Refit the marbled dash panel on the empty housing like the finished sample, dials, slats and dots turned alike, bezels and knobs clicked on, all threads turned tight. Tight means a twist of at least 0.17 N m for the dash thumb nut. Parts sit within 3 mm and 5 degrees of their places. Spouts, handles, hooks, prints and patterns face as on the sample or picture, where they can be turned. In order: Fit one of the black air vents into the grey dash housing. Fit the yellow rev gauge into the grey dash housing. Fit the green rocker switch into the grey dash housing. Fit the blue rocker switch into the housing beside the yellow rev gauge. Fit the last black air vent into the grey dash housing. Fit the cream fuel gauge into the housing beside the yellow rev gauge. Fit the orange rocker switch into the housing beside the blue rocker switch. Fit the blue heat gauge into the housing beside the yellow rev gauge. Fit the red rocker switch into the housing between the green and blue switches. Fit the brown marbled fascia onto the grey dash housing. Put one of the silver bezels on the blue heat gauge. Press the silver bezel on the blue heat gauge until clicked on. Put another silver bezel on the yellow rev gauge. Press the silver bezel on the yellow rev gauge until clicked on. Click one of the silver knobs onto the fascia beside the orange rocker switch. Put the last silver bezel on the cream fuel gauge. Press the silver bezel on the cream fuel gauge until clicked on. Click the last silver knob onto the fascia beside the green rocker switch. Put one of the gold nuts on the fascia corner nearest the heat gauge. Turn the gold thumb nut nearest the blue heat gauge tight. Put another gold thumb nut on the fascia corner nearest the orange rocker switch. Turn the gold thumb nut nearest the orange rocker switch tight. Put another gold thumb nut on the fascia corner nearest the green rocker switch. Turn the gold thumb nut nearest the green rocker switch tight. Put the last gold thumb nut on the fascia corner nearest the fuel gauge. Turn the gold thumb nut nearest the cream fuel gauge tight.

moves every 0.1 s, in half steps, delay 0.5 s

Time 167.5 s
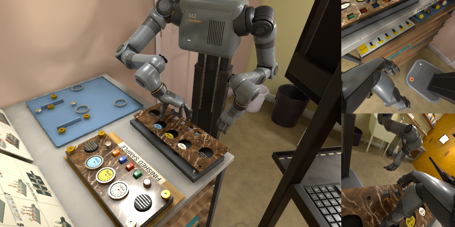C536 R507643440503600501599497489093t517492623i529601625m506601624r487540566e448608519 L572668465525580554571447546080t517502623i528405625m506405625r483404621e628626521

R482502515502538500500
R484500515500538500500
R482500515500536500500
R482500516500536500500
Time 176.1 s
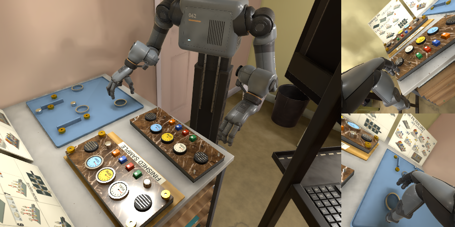C536 R444645485500600499410500457081t517498624i528596624m506596625r487540567e476624582 L561642413499600499576501565080t517502623i528406624m506405625r483404621e622632496

L535568565502506500500
R500500500 L533572563502506498500
L532576558500506498500e507460563
L531578556
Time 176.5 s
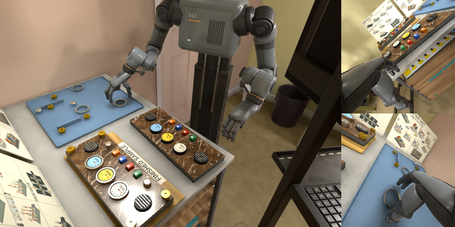C536 R441652487499600499409499459081t517498624i528596624m506596625r487540567e478623585 L569652428499600499579501562080t517502623i528406624m506405625r483404621e628627518

L526572549500504500500
L521564542
L518552531502502500500
R500500500 L512538521
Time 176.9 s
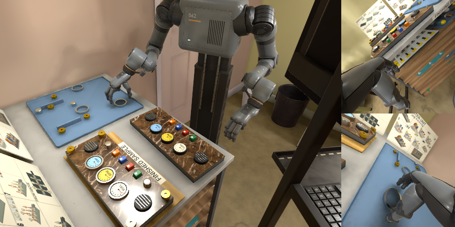C536 R441653487500600500409499459081t517498624i528596624m506596625r487540567e478623585 L577666443499600500581501558079t517502623i528406624m506405625r483404621e633617535

L506520511
R500500500 L503506505
hold
hold
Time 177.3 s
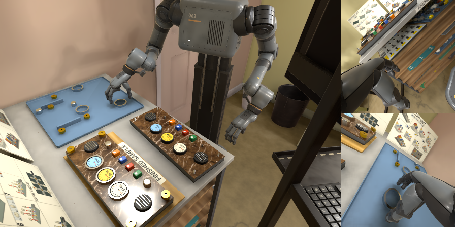C536 R441653487500600499409499459081t517498624i528596624m506596625r487540567e478623585 L582682453500600500583501556079t517502623i528406624m506405625r483404621e634610544

R500512498499500504500i500495501m500497500e497496505
R499524496496500507500t500503500i499493501m500495500
R498526498m500495500
R500520498i500496500m500495500
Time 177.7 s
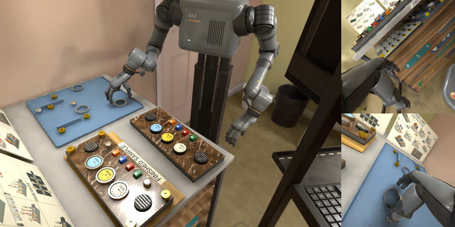C536 R441653487499600500409499459081t517498624i528596624m506596625r487540567e478623585 L584687456499600500583500556079t517502623i528406624m506405625r483404621e635609545

R500512500t499502500i500497500m500495500
Ri500497500m500495500
Rt500503500i500497500m500495500
Ri500497500m500495500
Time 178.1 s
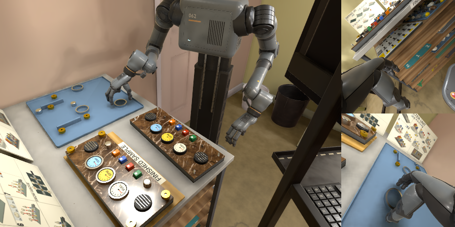C536 R441655487497600499409497459077t517499624i528592625m506593625r487540567e478622586 L584687456499600500583500556079t517502623i528406624m506405625r483404621e635609545

Ri500497500m500495500
R500506500t500504500i500496500m500495500
Ri500496500m500495500
R500506502i500496500m500495500 L498500500
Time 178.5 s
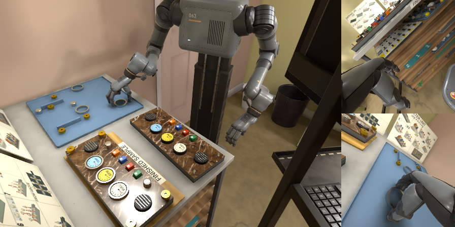C536 R441657486497600498409496459069t517501624i527587625m506587625r487540567e478622586 L584687456499600500583500556079t517502623i528406624m506405625r483404621e635609545

Rt500505500i500495500m500500499
Ri500495500m500501500
Rt500506500i499494500
R498504502i500499499
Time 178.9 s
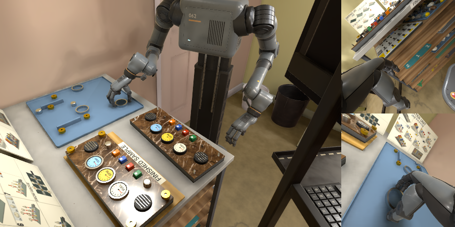C536 R441657486497600498409496459064t517502624i527583625m506581625r487540567e478623586 L584687456499600500583500556079t517502623i528406624m506405625r483404621e635609545

R498500502t500508500i500497499m500497499r500500499
R498494500t501515501i500494499m500494499r500500497
R498480500t501519500i499490499m500492498
R500466498500500502500r500500497
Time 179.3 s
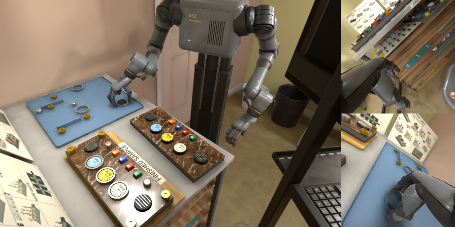C536 R441658486497600498409496459060t517502623i526578625m506579624r487540567e479623587 L584687456499600500583500556079t517502623i528406624m506405625r483404621e635609545

R508448493t501518499i499488498m500492498r500500497
R516436481500498500500r500500497
R541448454500494500500r500500497e476518443
R566468426500490498500e475526419
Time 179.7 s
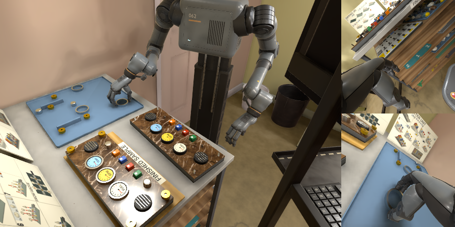C536 R441657486497600498409496459057t516505623i526578625m506578624r487541566e479623587 L584687456499600500583500556079t517502623i528406624m506405625r483404621e635609545

R577486411502488498500t502518499r500500497
R582496406502486498500
R584500406500486498500
R584500408501488496500m500493499r500501498
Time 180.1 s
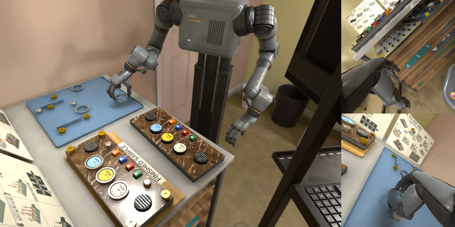C536 R442647485496600498409495458055t516506624i526577625m506577624r487541562e477624583 L584687456499600500583500556079t517502623i528406624m506405625r483404621e635609545

R584498408501488496500e514508401
R582498410501486496500e515502405
R574500416500488498500r500502499e521498416
R567502427498490498500e524496428
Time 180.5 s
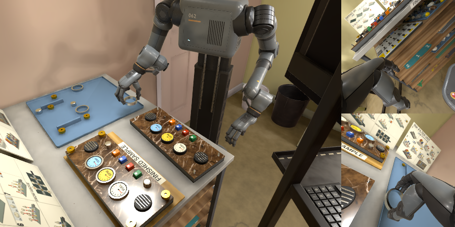C536 R458643467496600499413496451055t516505624i526577625m506577624r487541559e473630563 L584687456500600500583500556079t517502623i528406624m506405625r483404621e635609545

R556504441498492498500
R543506454498492498500 L500500500
R525512471e501494476
R512516484e488494489
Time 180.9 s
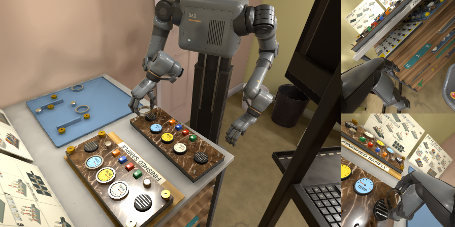C536 R476643447498600500418498443055t516505624i526577625m506577624r487542557e477632542 L584687456500600500583500556079t517502623i528406624m506405625r483404621e635609545

R503512495e484494497
R500504498e484494497
hold
hold
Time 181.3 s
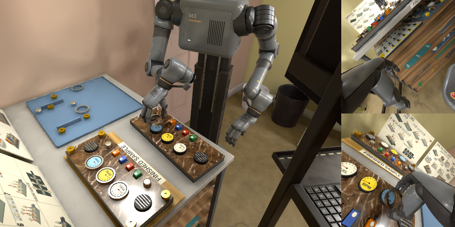C536 R488643434499600500422499437055t516505624i526577625m506577624r486543556e481631528 L584687456499600500583500556079t517502623i528406624m506405625r483404621e635609545

R502500500
hold
hold
hold
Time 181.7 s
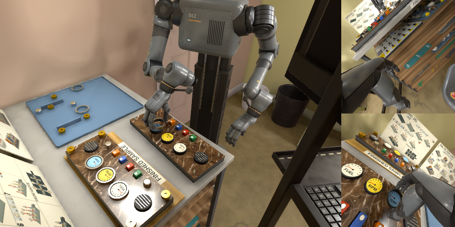C536 R490646431500600499422499437055t516505624i526577625m506577624r486543556e478630527 L584687456500600500583500556079t517502623i528406624m506405625r483404621e635609545

R498504498499498512500t503518499
R497508495497498522500
R497510497497500516500
R496510499499500506500
R492508500
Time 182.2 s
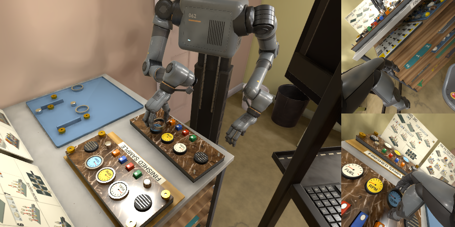C536 R490646431500600499422499437055t516505624i526577625m506577624r486543556e478630527 L584687456499600500583500556079t517502623i528406624m506405625r483404621e635609545

R490506500
R494508501501500496500
R498510500500500492500
R498514500501500488500
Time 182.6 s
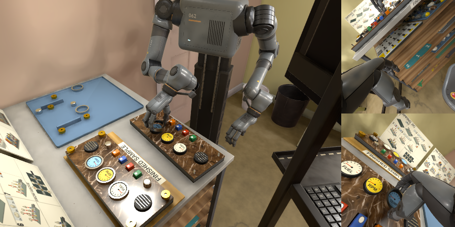C536 R489648431489599497423490437055t517505624i526577625m506577624r486543556e477629526 L584687456499600500583500556079t517502623i528406624m506405625r483404621e635609545

R498516500501502488500
R500510500500502492500
hold
R502506500
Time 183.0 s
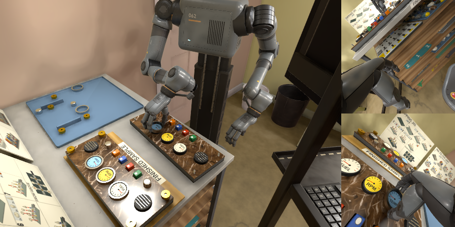C536 R488650431491600498423492436055t517505624i526577625m506577624r486543556e476629527 L584687456499600500583500556079t517502623i528406624m506405625r483404621e635609545

hold
Rt501513500i499492499m500495499
Rt500504500i500497500m500498500
R502504500t500499500i500501500m500501500
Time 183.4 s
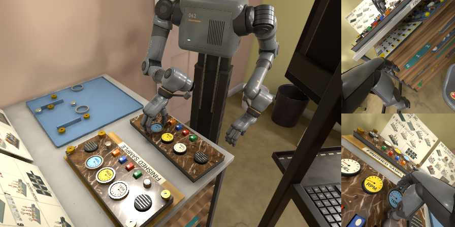C536 R488651431498600498422497437055t517506623i526577625m506577624r486543556e477630528 L584687456500600500583500556079t517502623i528406624m506405625r483404621e635609545

Rt500499500i500501500m500501500
Rt500498500i500502500m500502500
R502500500t500498500i500502500m500502500
R502496500t500494500i501507500m500507500r500499502
R503486503502498498500t501493500i501511500m500513500r500498505
R503478503t500497500i501509500m500510500r500497506
R503478505500500498500t500502500m500505500r500498507
R503484503500500498500t500505500r500499505
R502492502r500500504
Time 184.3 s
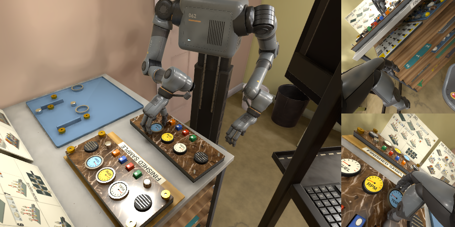C536 R488651431498600498422497437061t516503623i527580625m506580624r486543556e477630529 L584687456499600500583500556079t517502623i528406624m506405625r483404621e635609545

R500496500t500503500
hold
hold
R500498500t500506500i499495500m500494500
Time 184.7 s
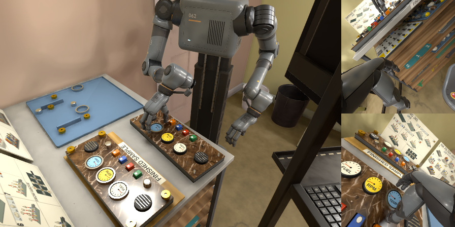C536 R488648431499600499423498436076t517498623i528590625m506591625r487540563e478630528 L584687456499600500583500556079t517502623i528406624m506405625r483404621e635609545

R500496500t500512500i499489500m500489500
Rt500503500i500499500m500496500
Rt500511500i500496500m500496500r500500499
Rt500501500m500498500r500500501
Rt500504500i500496500m500495500
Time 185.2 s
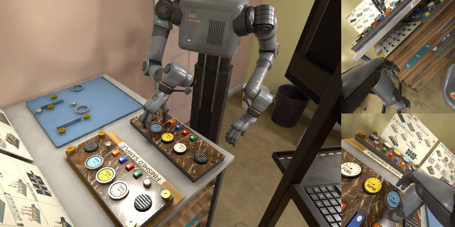C536 R489647432500600499423499436072t517503623i528591625m506591625r487540566e478630527 L584687456499600500583500556079t517502623i528406624m506405625r483404621e635609545

R502508500t500499500i500499500m500499500r500500501
R502516500t501515498i499493499m500493498r500500498
R500522500t500501500i500498500m500498500r500500499
R500526500t500506500i500496500m500495500e494500507
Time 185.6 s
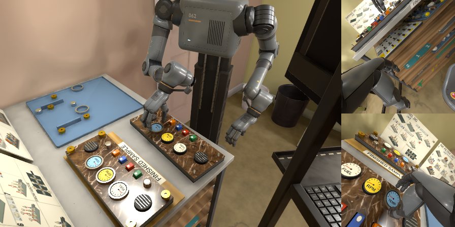C536 R489646432500600499423499436054t517513624i527584625m506583625r487540566e478630527 L584687456499600500583500556079t517502623i528406624m506405625r483404621e635609545

R500532500t500495500i500501500m500501501r500500501
R500538500t500494501m500502502
R500542500
R502544500t500493501m500503502
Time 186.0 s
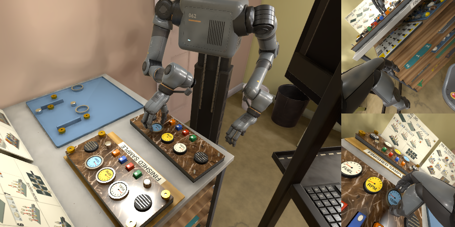C536 R489648432499600499423499436042t517520623i526578624m506578624r487540566e478630528 L584687456499600500583500556079t517502623i528406624m506405625r483404621e635609545

R502532500t500492501
R502520500m500504503
R500518500t500491501 L499500496
Rt500490501
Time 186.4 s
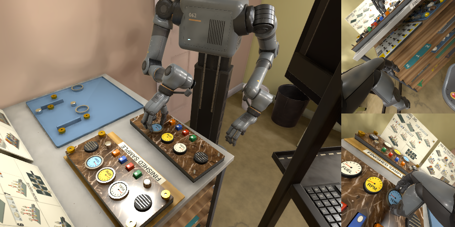C536 R489649431499600497423497437043t517519623i526578624m506577623r487540567e477630528 L584687457499600500583501556079t517502623i528406624m506405625r483404621e635609545

R503518503m500506503
Rt501491501
R502516500t501494500i500503500m500509503
R500506500t500495500i501508501m500515503
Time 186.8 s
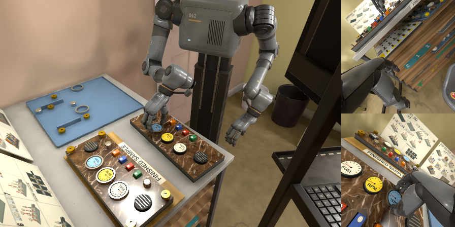C536 R489649431499600498422498437043t517518623i526579624m506576623r487540567e477630528 L584687456499600500583500556079t517502623i528406624m506405625r483404621e635609545

R498496502t500492500i501513501m500524502
R494484501503500497500t500491500i501513500m500528500 L498500498
R487474503m500512498
R468470513m500497498
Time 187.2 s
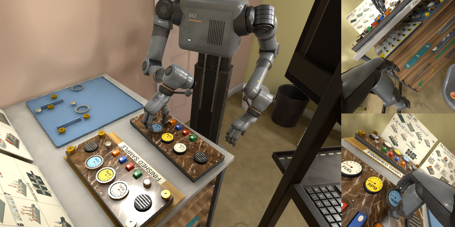C536 R489649431498600498423497437053t517509624i526579624m506578624r487540567e477630528 L584687457499600500583500556079t517502623i528406624m506405625r483404621e635609545

R445474527m500492500e468496524
R418484537i500501500m500494500
R400494543
R391500548
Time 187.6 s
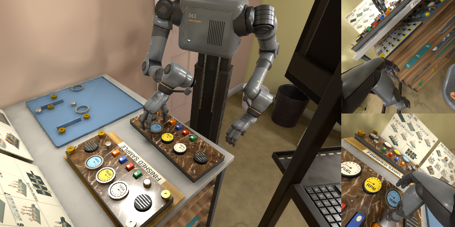C536 R488646432499600499423499437082t517500624i528593625m506603626r487540567e477630528 L584687456500600500583500556079t517502623i528406624m506405625r483404621e635609545

R389500549
R389500549e461484565
R391500549e461480563
R389500547
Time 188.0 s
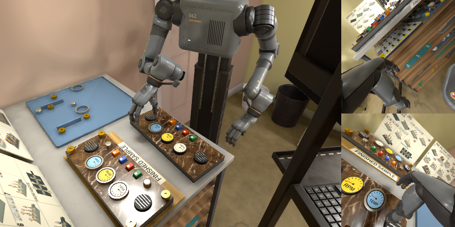C536 R474642438500600499423500437082t517498624i528595625m506596625r487540567e472629532 L584687456499600500583500556079t517502623i528406624m506405625r483404621e635609545

R389500547
R389500547
R391500549
R391500549
